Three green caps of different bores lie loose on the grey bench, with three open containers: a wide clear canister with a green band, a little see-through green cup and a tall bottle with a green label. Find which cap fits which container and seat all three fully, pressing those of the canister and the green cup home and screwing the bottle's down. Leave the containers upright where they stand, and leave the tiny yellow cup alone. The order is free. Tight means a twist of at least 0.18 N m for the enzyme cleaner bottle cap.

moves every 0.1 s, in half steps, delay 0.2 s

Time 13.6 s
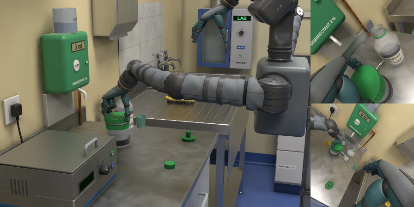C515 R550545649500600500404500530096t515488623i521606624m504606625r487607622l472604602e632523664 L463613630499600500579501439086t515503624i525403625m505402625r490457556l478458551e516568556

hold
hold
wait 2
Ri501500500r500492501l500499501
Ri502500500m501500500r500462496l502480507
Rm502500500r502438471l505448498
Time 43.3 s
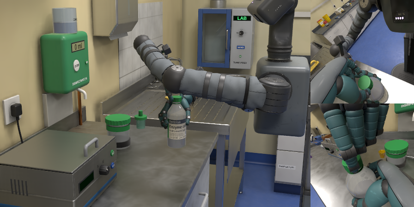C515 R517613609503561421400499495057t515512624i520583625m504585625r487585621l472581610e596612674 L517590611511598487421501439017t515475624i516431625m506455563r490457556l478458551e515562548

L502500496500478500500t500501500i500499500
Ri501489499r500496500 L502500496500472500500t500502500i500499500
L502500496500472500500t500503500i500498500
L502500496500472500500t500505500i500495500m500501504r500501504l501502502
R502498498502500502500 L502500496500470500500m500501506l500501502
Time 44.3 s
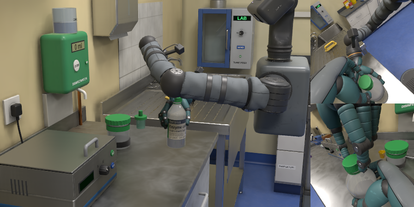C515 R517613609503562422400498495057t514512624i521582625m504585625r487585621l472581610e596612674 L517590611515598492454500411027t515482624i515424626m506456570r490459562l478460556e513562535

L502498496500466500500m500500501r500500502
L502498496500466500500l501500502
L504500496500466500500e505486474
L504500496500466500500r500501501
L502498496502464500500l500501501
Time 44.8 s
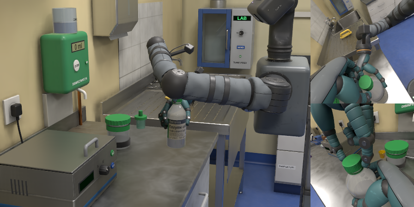C515 R517613609503562422400498495057t514512624i521582625m504585625r487585621l472581610e596612674 L517590611517598497484500401027t515482624i515424626m506456574r490459565l478460558e514560526

Rt502523496m500491499 L502498496502464500500
R502498498500500500500 L502500496500464500500
L502498496500464500500
L504498498500464500500
L504500498500464500500e510472494
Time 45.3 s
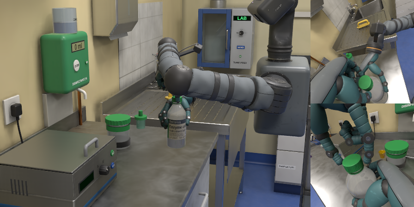C515 R517613609503562422400498495057t515512624i521582625m504585626r487585621l472581610e596612674 L517590611517598503517500402027t515482624i515424626m506456574r490460567l478461560e516556520

L504500496500464500500
L502498496500464500500
L502498498500464500500
L504500498500464500500
L504500496500462500500
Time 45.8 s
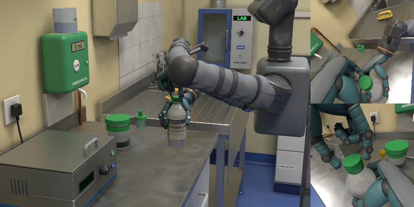C515 R518613609503562422400498495057t515512624i521582625m504585626r487585621l472581610e596612674 L517590610515598509550501413027t515482624i515424626m506456574r490460567l478461560e518549517

L504498496500464500500
L504500498500464500500
L504500498500464500500
L502498498500466500500
L502500498500466498500
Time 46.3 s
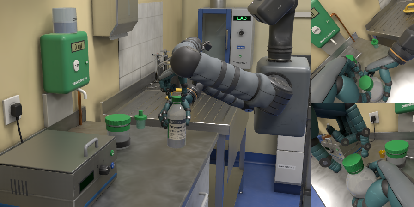C515 R518613609503562422400498495057t515512624i521582625m504585626r487585621l472581610e596612674 L517590610511598514576501435027t515482624i515424626m506456574r490460567l478461560e520544520

L504500498500466500500e507476528
L504500496500466500500
L504498496500468500500
L504500498500468500500
L502500498500468500500
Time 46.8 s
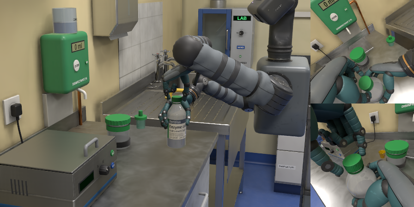C515 R518613609503562422400498495057t515512624i521582625m504585626r487585621l472581610e596612674 L517590610506598517593500463027t515482624i515424626m506456574r490460567l478461560e521538527

L502500498500470500500
L504500498500470500500
L504498498500470500500
L504498498500472500500
L504500498500474500500e511488528
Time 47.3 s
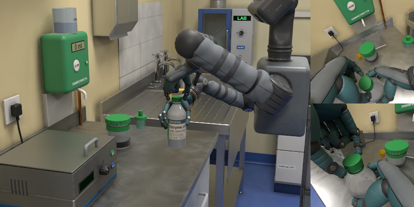C515 R517613609503562422400498495057t515512624i521582625m504585626r487585621l472581610e596612674 L517590610501598518600500492027t515482624i515424626m506456574r490460567l478461560e523534535

L502500496500476500500
L502498496500484500500
hold
hold
Lt500497500i500504500
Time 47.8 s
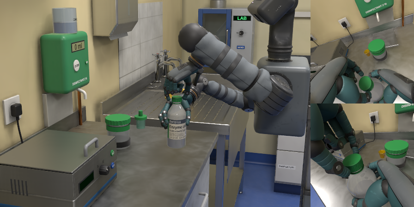C515 R518613609503562422400498495057t515512624i521582625m504585626r487585621l472581610e596612674 L517590610497598517599500515027t515482624i515424626m506456574r490460567l478461560e526531542

Lt500492500i500509500
Lt500498500i500503500
Lt501491498i501509498m500500499r500499498l501499498
Lt501484496i502515495m500500497r500500497l501500497
Lt501488497i501511497r500500497l501500497
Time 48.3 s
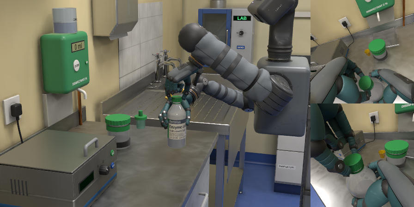C515 R518613609503562422400498495057t515512624i521583625m504585626r487585621l472581610e596612674 L517590610497598517599500515020t515478624i515430626m506456574r490460566l478461560e526531542

L502500498500502500500t501488498i501511498m500500497r500500497l501500497
L500498498500512500500m500500497r500500497
L500498496500522500500t501487497i502512497m500500497r500500497l500500498
L500500496500528500500t501486497i502514497m500500497r500500497l500500498
L500500496500530500500t500485496i502515496m500500497l500500498
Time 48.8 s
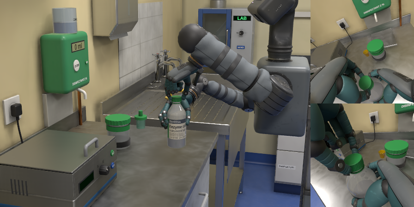C515 R518613609503562421400498495057t516512624i521583625m504585626r487584621l472581610e596612674 L517590610498599517600500509017t515476624i515431625m506456569r490460562l479461555e525532541

L502498498500530500500m500500497r500499497l500499498
L502498498502530500500t500484496i502515496m500500497l500499498
Rt499522497i499489499r501496500 L500500498502532500500i502516496
L500500498500532500500t500484496m500499498r499499499l500499499
R502498498 L500500498500532500500t500483496i503517495
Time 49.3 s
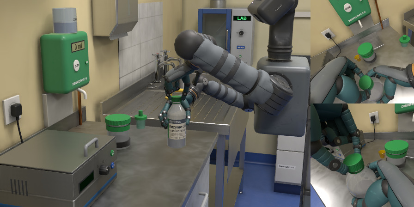C515 R518613609503562421400498495057t516512624i521583625m504585626r487584621l472581610e596612674 L517590610503598517598500481017t516476624i515431625m506456564r491459558l479460552e523535533

L500498498500534500500r499499499l500499499
L500498498500534500500t500482496i503518495r500499499e495516472
L500498500502534500500t500481495
L502498500502536500500i503518495r500498499
L502500498500536500500t500480495i503519495
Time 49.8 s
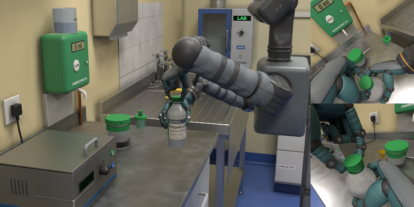C515 R518613609503562422400498495057t515512624i520583625m504585626r488584621l472581610e596612674 L517590610508599515587500451017t516476624i515432625m506455563r490458556l478459551e521540525

L500500498500536500500i503519494
L500498500500536500500t500480494i503520494
L502498500500536500500
L502500500500538500500t500479494i503521494
L502500500502538500500
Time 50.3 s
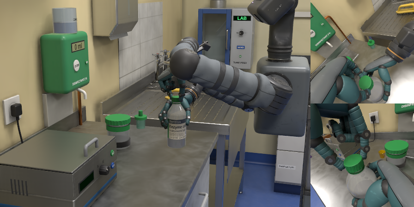C515 R517613609503562422400498495057t515512624i520582625m504585626r488584621l472581610e596612674 L517590611513598511566499424017t515475624i515432625m506455563r490457556l478458551e519546519

L502500500502538500500t501478494i504522493
L502500498500538500500e494516504
L502498500500536500500
L502498500500536502500
L502500500500538502500
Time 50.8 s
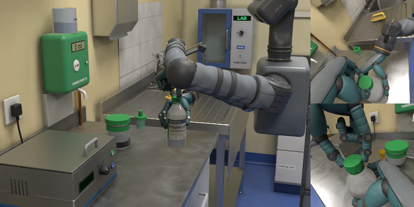C515 R517613609503562422400498495057t514511624i520582625m504585626r488584621l472581610e596612674 L517590611517598506535500406017t515475624i515432625m506455563r490457556l478458551e517552518

L502500500500538500500
L504500500500536500500
L504498500500536500500
L504498500500536500500
L504500500500534500500
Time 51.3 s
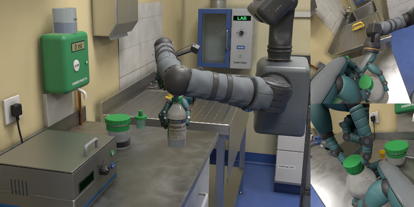C515 R517613609502562422400498495057t514511624i520582625m504585626r488584621l472581610e596612674 L517590611518598500501500400017t516475624i515432625m506455563r490457556l478458551e515557522

L504500500500534500500t498478493
L504500498500534500500
L504498498500534500500
L504498498500534500500
L504500498500534500500e501500532
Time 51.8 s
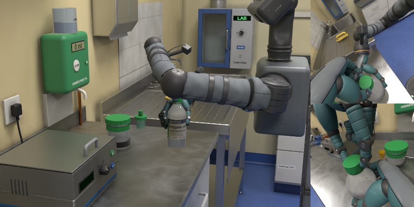C515 R518613609502562422400498496057t515511624i520582625m504584626r488584621l472581610e597612674 L517590612517598495470500405017t518475624i515432625m506455563r490457556l478458551e513561530

L504500498500532502500t495478493
L504498498500530502500
L506498498500530500500
L504500498500528500500t493478493i504523492
L504500498498518500500
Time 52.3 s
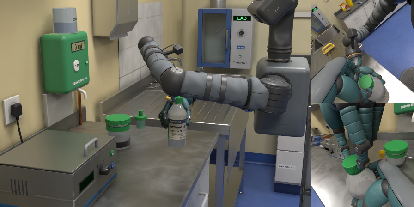C515 R518613609502562422400498496057t515511624i520582625m504584625r488584621l472581610e597612675 L517590612515598491444500417017t519475624i515432625m506455563r490457556l478458551e513561538

hold
hold
Lt491478493
L502500496500504500500
L504500496500510500500
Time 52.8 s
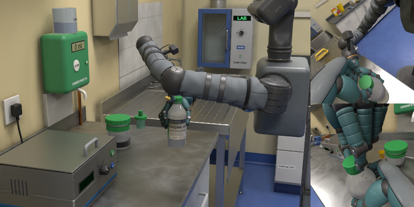C515 R518613609501562422400498496057t516511624i520582625m504584625r488584621l472581610e597612675 L517590612514598489436500423017t519475624i514432625m506455563r490457556l478458551e514562542

L504500496500518500500
Rt498524496i501490499m501493499 L504498498500522500500
L504498498500522500500t490478492
L504500496500516502500
L504500496t488478492i504524492
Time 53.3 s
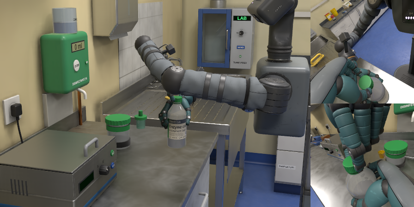C515 R517613609501562422400498497057t516511624i521582625m504584625r488584621l472581610e597612675 L517590612513598487428501431017t519475624i515432625m506455563r490457556l478458551e514562545

hold
hold
Rt496523496i500490500 L504498496t493489497i502512497
R502498504 Lt501500500i500501500
R497498526500504500500 L504496496t500501500i500499500
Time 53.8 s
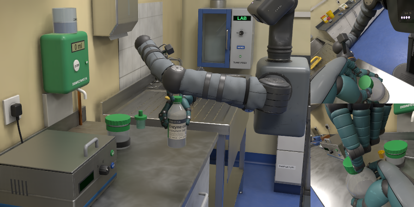C515 R518613609501562422400498497057t516511624i521582625m504584625r488584621l472581610e597612675 L517590612512598487425500434017t519475624i514432625m506455563r490457556l478458551e515562547

R490498554500512500500 L502492496t499501500i500499500
R479498579500518500500 L502474496t499501500i500499500
R471498591500522500500 L504454494t500503500i501499500
R461496591498522500500t502523497m500491499 L512436486t498508500i500493500m500501504r500502504l500501503e508464502
R451496588500522500500 L519426475t497508500i500493500m500502507r500501503e508458494
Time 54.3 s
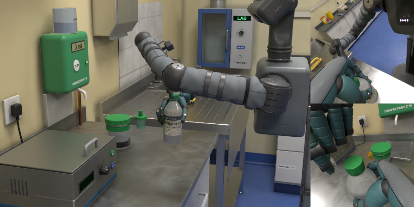C515 R513613623493562422400498507057t512511624i521582626m505585626r488585621l472581610e601610677 L517586612511598487424500435021t520477624i514429625m506455563r490457556l478458551e515560548

R441496580500522500500 L521428469t496506500i500495500m500502507r500502507l501502506e508464490
R432498574500522500500t504523497r500496500 L523436469m500500506r500501504e506472492
R426498566502522500500 L519454475m500499504r500500504l500500503e506478492
R422498561502524500500 L513470484m500499503r500500502l500500502
R416498551502524502500 L508486492r500500502l500500502
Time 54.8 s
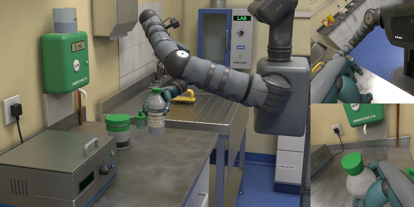C515 R497613647477561424404499528057t513511624i521582626m504585626r488585622l472581610e596607678 L522568606511599487424500435032t516486624i515421625m506457572r490459563l479461557e517551545

R411498539502526502500
R411502525502524500500 Lr500501501
R418506513502522500500 Lr500501501
R444514504502516502500e451500468
R472520499500510502500 Lr500500501
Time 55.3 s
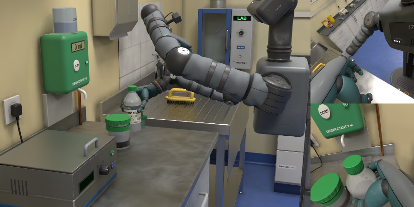C515 R472614659462562431412499548057t514511624i521582626m504585626r488585622l472581610e579605673 L523565605511598487424500435032t515486624i515421625m506456574r490459565l478461559e517548544

R492524496
R500520496t503523497
R502510496
hold
R504500496502500500500
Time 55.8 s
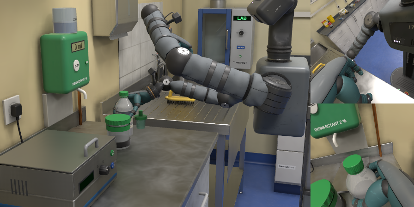C515 R466620660457561434415498553057t515511624i521582626m504585626r488585622l472581610e573606668 L523565605511598487424500435032t515486624i515421625m506456574r490460566l478461559e517548544

hold
L502500496
hold
R502500498
Rt501512499i500495500m500496499r500498500
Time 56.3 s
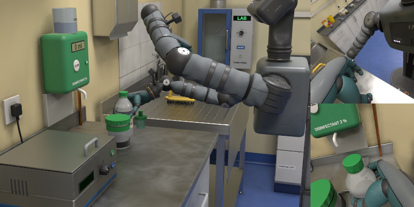C515 R466620660457562434415498553057t516512624i521582626m504585626r488584622l472581610e573606668 L523565605511598487424500435032t515486624i515421625m506456574r490460566l478461559e517548544

R502500498t499500500i499500500m499500500r500501500
R504498498t499499500i500501500m500501500l500501500
R504498500t499499500i500502500m500502500r500502500l500502500
R508492506t500499500i500502500m500502500r500503500l500503500
R515482516t500499500i500503500m500503500r500503500l500503500
R521470525t500492500i500508500m500508500r500508500l501507499
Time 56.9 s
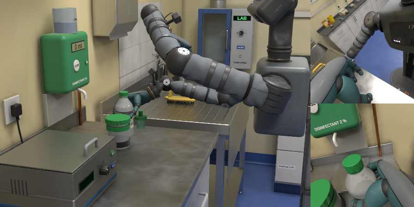C515 R466620660457562434415498553062t516508624i521584626m504586626r488586622l472582610e573606668 L523565605511598487424500435032t515486624i515421625m506456574r490460566l478461559e517548544

R527458535t499485499i500513499m500512499r500512500l500511497
R529450539t499486499i500511499m500510499r500511500l500510497
R529442539t499493500i500506500m500504500r500505500l500507497
R527438533t500499500m500501500l500505498
R521442525t500502501
